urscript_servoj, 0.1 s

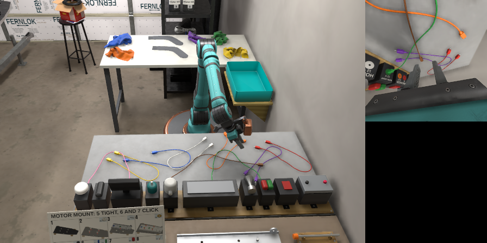R joints -10 3 101 35 72 -87, 677 230 121, 3 56 -83, -100 6 0, 32. Camera 1807 1 1209, -76 -6 -65, -9 100 1
servoj([-0.1730, 0.0450, 1.7580, 0.6080, 1.2500, -1.5144])
rq_move(180)

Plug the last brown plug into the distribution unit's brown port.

servoj([-0.2576, 0.0965, 1.6968, 0.5932, 1.2109, -1.4304])
